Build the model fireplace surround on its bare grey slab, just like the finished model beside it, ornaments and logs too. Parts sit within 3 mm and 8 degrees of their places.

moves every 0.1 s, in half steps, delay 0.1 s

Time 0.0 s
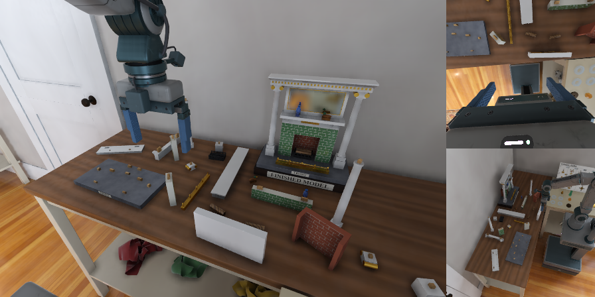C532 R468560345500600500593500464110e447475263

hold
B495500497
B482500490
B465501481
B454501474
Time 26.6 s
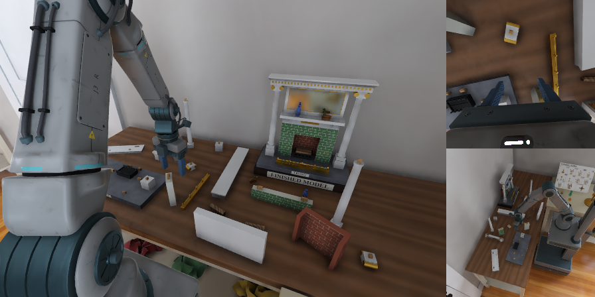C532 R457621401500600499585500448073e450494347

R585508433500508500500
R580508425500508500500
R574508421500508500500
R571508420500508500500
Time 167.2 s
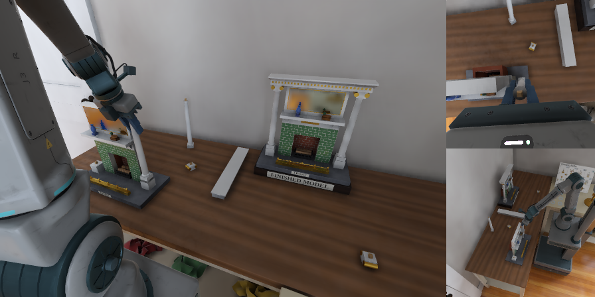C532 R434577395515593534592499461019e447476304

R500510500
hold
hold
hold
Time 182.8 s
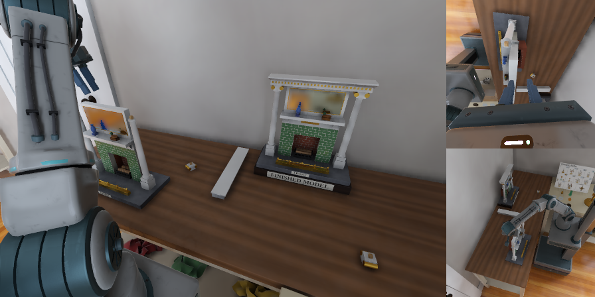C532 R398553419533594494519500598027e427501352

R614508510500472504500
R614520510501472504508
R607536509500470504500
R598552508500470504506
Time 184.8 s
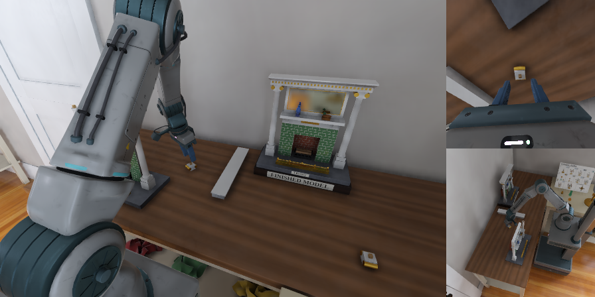C532 R466622426516598513436500576044e471504355

hold
hold
R502516499501500502500
R500534500
R502544499
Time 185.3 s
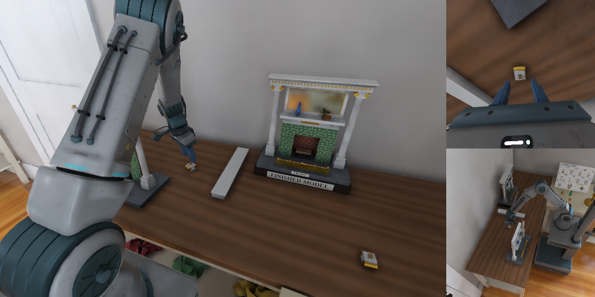C532 R466623426516598514435500576044e471505356

R500540500
R500534500
R500526500
R500516500
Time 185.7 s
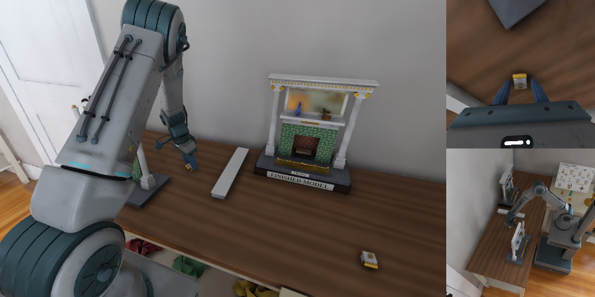C532 R466632426515598514435499576044e471509360

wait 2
R500498500500500500460
R500498500500500500460
R500498500500500500460
R500500500
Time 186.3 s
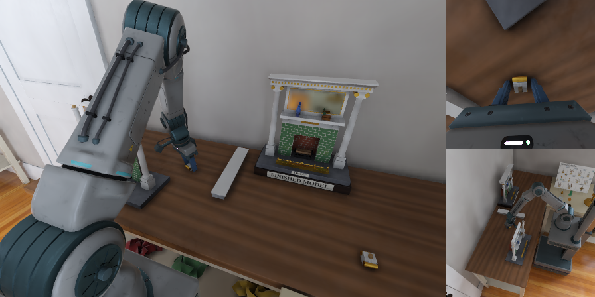C532 R466633426515598514436499576044e470510361

hold
hold
R500500500500500500490
R500500500500500500490
R500500500500500500490
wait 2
R496480501500502500500
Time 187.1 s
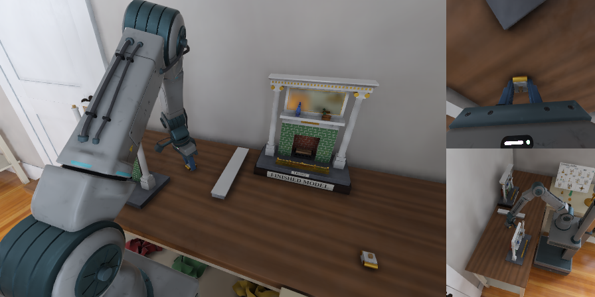C532 R466633426515598514436499576027e470510361

R492460507499506498500
R474442526499514498500
R454440542499520498500
R437438558500526500500
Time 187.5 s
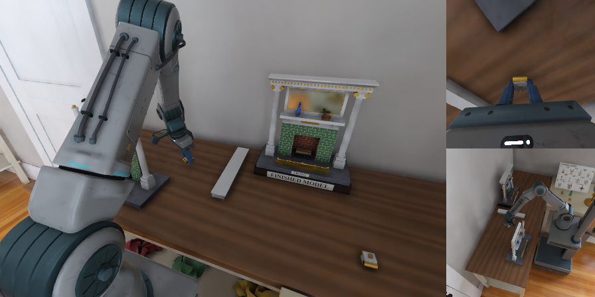C532 R463625429517598512441500581027e469508359

R430438563500528500500
R429440565500528500500
R429442565502528499500
R428440561502528499500
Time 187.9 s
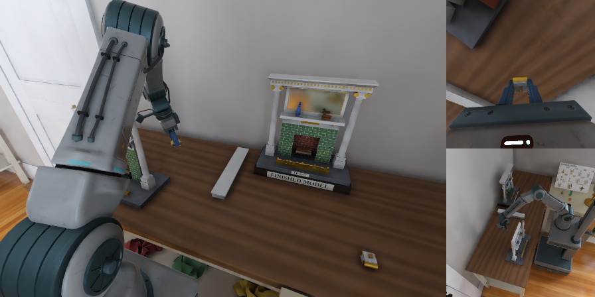C532 R448613442519598508457500590027e460510363

R428438557502528499500
R423434550500528500500
R421432538500528500500
R417428525500528500500
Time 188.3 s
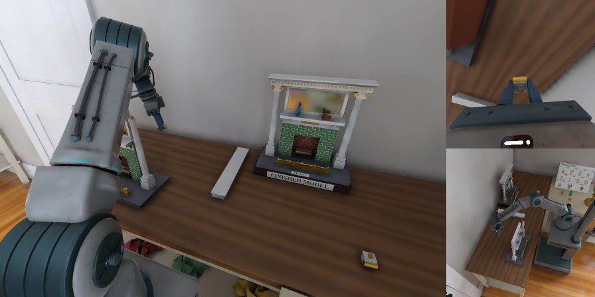C532 R433599453520598504476500597027e449517369

R416426510502528499500
R416426495502528499500
R416428480500528500500
R419430466500528500500
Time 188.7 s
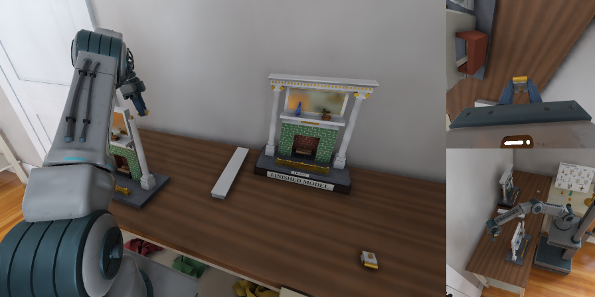C532 R416584454521598501496500600027e437522371

R424432455500528500500
R426434446500528500500
R428436438500528500500
R429436436500528500500
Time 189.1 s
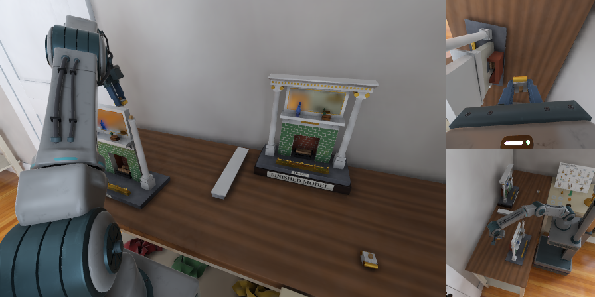C532 R400571444521598497516500599027e427519368

R427438437500528500500
R426448444500526500500
R425462453498522501500
R435482468498514501500
